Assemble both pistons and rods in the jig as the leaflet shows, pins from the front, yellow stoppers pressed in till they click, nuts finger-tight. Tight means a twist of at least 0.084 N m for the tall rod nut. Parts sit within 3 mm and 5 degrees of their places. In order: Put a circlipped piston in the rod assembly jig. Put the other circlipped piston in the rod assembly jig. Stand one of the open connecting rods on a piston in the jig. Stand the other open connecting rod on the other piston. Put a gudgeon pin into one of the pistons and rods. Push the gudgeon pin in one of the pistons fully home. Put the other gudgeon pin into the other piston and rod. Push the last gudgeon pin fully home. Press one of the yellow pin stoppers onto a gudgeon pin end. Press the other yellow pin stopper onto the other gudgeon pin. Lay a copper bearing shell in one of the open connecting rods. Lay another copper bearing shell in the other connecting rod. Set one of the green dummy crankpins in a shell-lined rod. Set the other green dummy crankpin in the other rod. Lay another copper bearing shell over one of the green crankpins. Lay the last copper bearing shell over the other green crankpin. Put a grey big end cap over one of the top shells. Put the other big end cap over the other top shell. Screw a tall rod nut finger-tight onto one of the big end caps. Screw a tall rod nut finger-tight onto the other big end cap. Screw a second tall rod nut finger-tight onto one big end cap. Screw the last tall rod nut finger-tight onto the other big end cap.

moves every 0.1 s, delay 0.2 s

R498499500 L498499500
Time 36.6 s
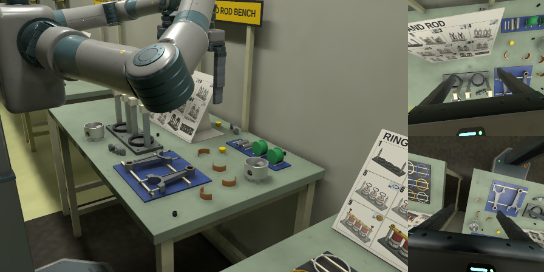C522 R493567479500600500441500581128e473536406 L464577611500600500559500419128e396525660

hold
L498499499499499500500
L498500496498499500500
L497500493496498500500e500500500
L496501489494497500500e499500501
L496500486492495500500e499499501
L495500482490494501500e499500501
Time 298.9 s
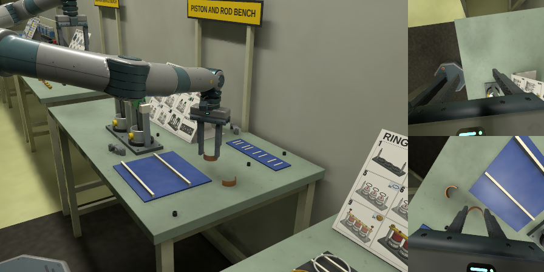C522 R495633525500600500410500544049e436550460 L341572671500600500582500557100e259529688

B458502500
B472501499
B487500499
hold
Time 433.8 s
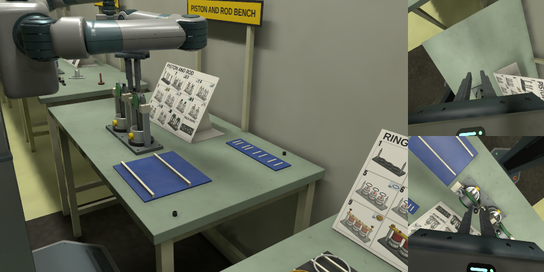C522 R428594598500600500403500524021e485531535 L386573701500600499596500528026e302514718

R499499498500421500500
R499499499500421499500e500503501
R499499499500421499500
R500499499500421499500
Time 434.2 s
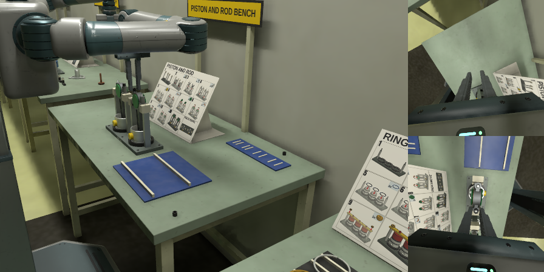C522 R428594598500600500417500444021e485533535 L386573701500600499596500528026e302514718

R500499498500421500500
R500500498500422500500
R500500498500422500500
R500499499500421499500
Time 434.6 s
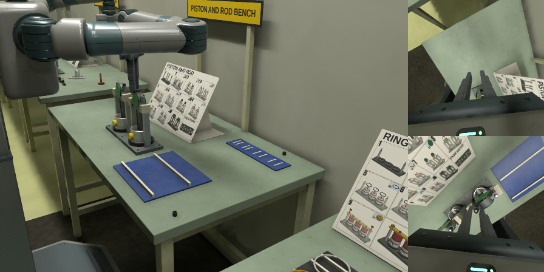C522 R428594598500600500496500400021e485534535 L386573701500600499596500528026e302515717

R499499499500421499500
R499499499500421500500
R499499498500421500500e500504499
R500499498500421500500
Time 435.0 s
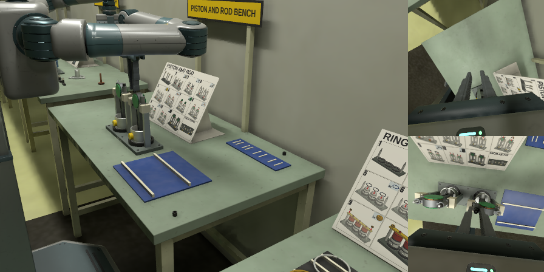C522 R428594598500600500563500422021e485536536 L386573701500600499596500528026e302515718

R500499498500421500500
R500500498500434500500
R499499499500456500500
R499499499
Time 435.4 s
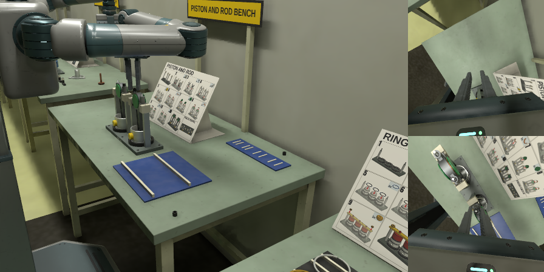C522 R428594598500600500600500494021e485537536 L386573701500600499596500528026e302514718

hold
hold
hold
hold
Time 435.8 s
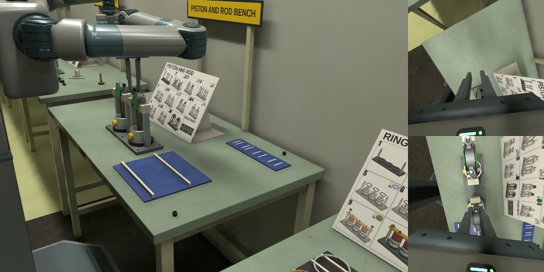C522 R428594598500600500595500532021e485537536 L386573701500600499596500528026e302514718

R500500498500500500479
hold
hold
hold
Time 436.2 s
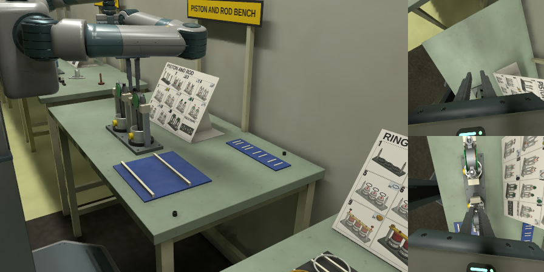C522 R428594598500600500595500532012e485537536 L386573701500600499596500528026e302514718

R500500499500512500500
R500500499500533500500
R500500499500554500500
R499500498501567500500
R499500498501573499500
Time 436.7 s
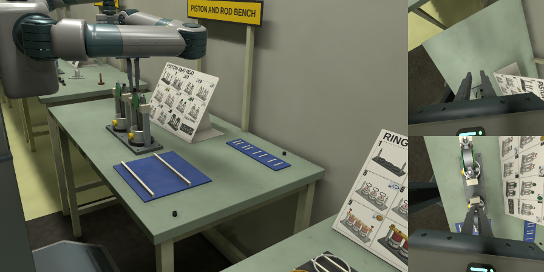C522 R428594598500600500599500516012e485537536 L386573701500600499596500528026e302514718

R500500498501575499500e501494498
R500500498500576500500
R500500499500576500500
R500500499500577500500
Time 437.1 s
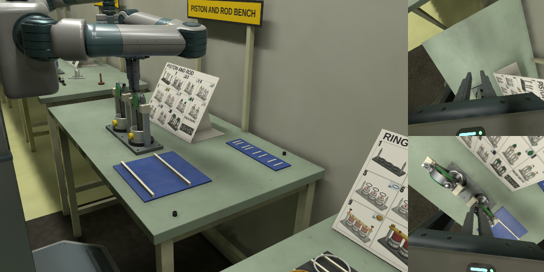C522 R428594598500600500583500444012e485536535 L386573701500600499596500528026e302514718

R500500499500577500500
R500500498500577500500
R500500498500576500500
R500500498500576500500
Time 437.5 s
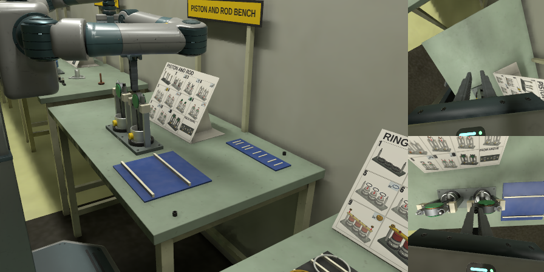C522 R428594598500600500516500401012e485535535 L386573701500600499596500528026e302515718

R499500498500576500500
R499500498500577500500e499493501
R500500498500577499500
R500500499500577500500
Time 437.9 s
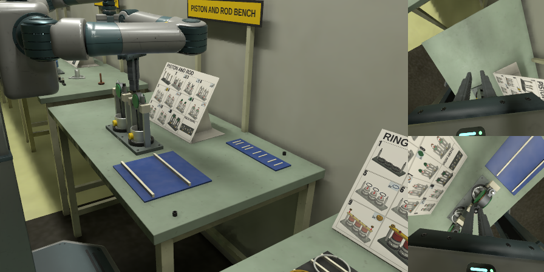C522 R428594598500600500440500420012e485533535 L386573701500600499596500528026e302515718

R500500499500576500500
R500500499500576500500
R500500498500576500500
R500500498500577500500
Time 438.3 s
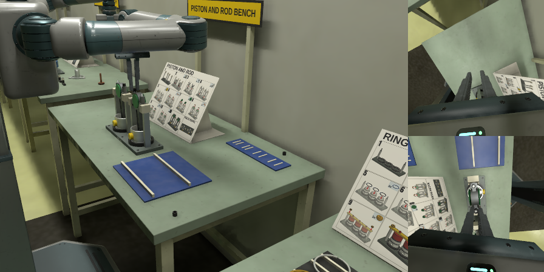C522 R428594598500600500402500478012e485532535 L386573701500600499596500528026e302514718

R500500498500577500500
R500500498500577500500
R500500499500576499500
R500500499500576499500
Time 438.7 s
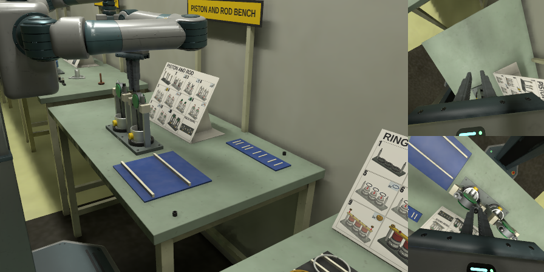C522 R428594598500600500422500563012e485530535 L386573701500600499596500528026e302514718

R499500499500576500500e499492501
R500500498501565500500
R500500498501543500500
hold
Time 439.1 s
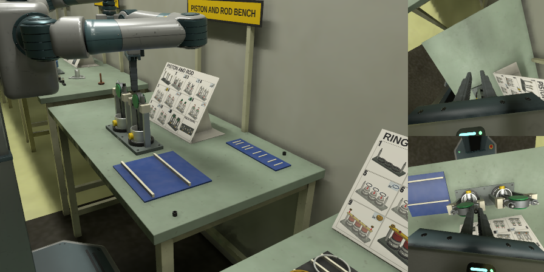C522 R428594598500600500491500600012e485528535 L386573701500600499596500528026e302515718

hold
R500500499500503500500
hold
hold
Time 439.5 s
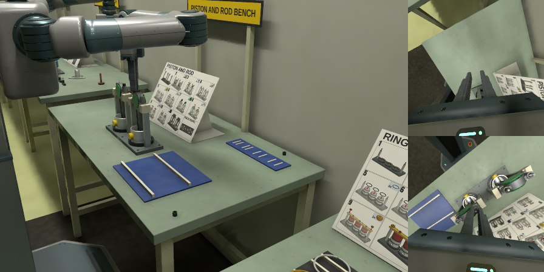C522 R428594598500600500518500598012e485527534 L386573701500600499596500528026e302515717

hold
hold
hold
R499500498500500499515
R499500498500500499509
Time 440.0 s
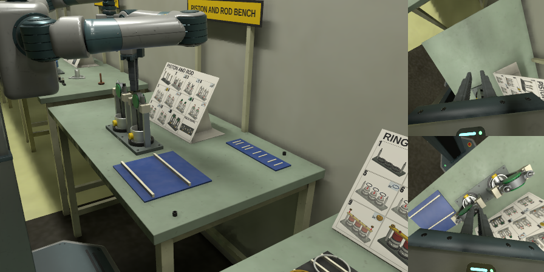C522 R428594598500600500519500598012e485527534 L386573701500600499596500528026e302515717

hold
hold
hold
R500499499
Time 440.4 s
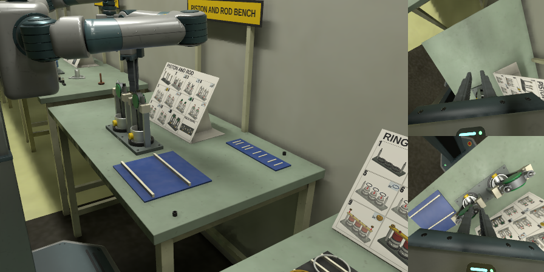C522 R428594598500600500519500598021e485527535 L386573701500600499596500528026e302515718

R500499499500488500500
R500499499500466500500
R500499498500444500500
R500499498500430500500
R500499498500424500500
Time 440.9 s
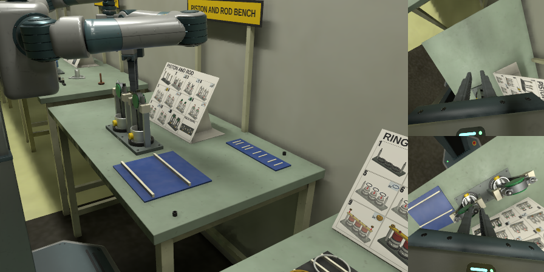C522 R428594598500600500502500600021e485527535 L386573701500600499596500528026e302515717

R500499499500422500500
R499500499500422500500
R499500499500421500500
R499500499500421499500
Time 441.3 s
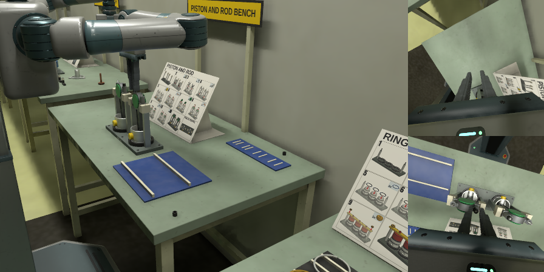C522 R428594598500600500430500572021e485530535 L386573701500600499596500528026e302515717

R500499498500421499500
R500499498500421499500
R500499498500421500500e500502499
R499499498500421500500
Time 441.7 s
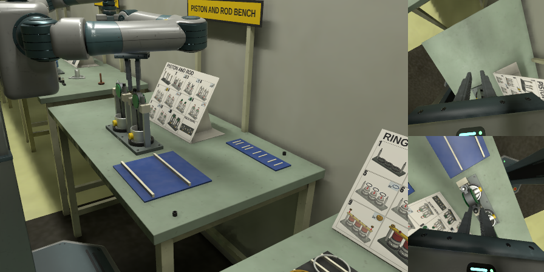C522 R428594598500600500400500497021e485532535 L386573701500600499596500528026e302515717

R499499499500421500500
R499499499500421499500
R499500499500421499500
R500500498500422499500
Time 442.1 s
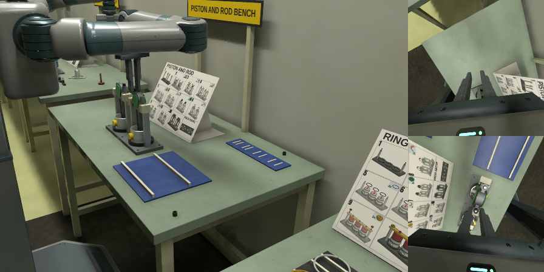C522 R428594598500600500435500424021e485533535 L386573701500600499596500528026e302515717

R500500498500422500500
R500499498500421500500
R500499498500421500500
R500499498500421500500
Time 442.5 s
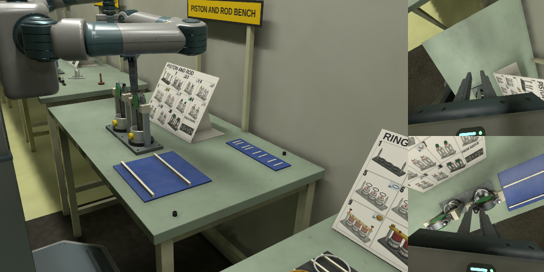C522 R428594598500600500512500401021e485534535 L386573701500600499596500528026e302515717

R499499499500421499500
R499499499500421499500
R499499499500421500500e500501500
R500500498500421500500
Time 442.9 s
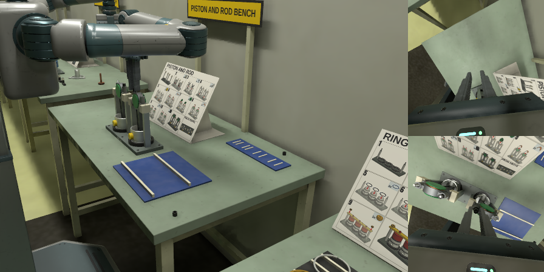C522 R428594598500600500581500442021e485536535 L386573701500600499596500528026e302515717

R500500498500430500500
R500500498500451500500
hold
hold
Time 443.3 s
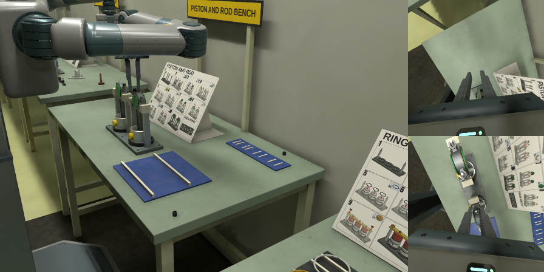C522 R428595598500600500598500517021e485536536 L386573701500600499596500528026e302514718

hold
hold
hold
R500499498500500500479
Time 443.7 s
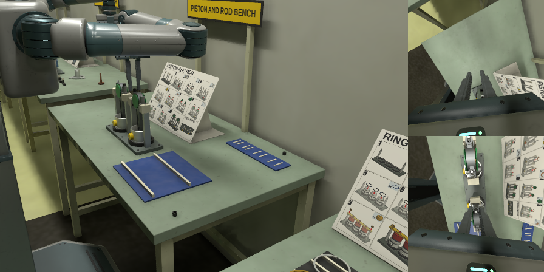C522 R428594598500600500595500532021e485537536 L386573701500600499596500528026e302514718

hold
hold
hold
R499499499501508500500
R499499499501529500500
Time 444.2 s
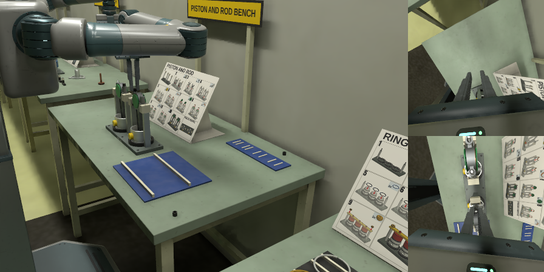C522 R428594598500600500595500532012e485537536 L386573701500600499596500528026e302514718

R499499499501550500500
R499499499500566500500
R500499499500572500500
R500499499500575500500
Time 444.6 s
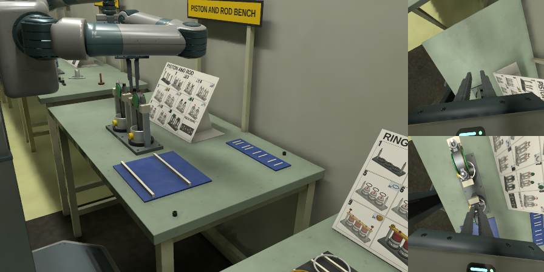C522 R428594598500600500600500493012e485536536 L386573701500600499596500528026e302514718

R500499498501576500500
R500499498501576499500
R500499498501576499500
R499499499500576500500e501494500
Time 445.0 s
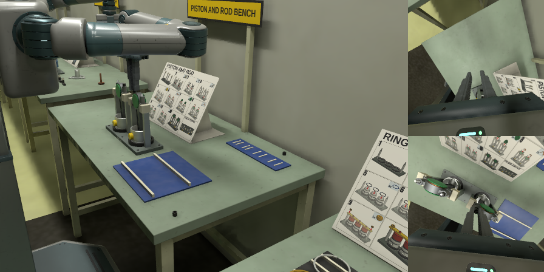C522 R428594598500600500572500431012e485536535 L386573701500600499596500528026e302514718

R499499499500577500500
R499499499500577500500
R500499498500577500500
R500499498500577500500
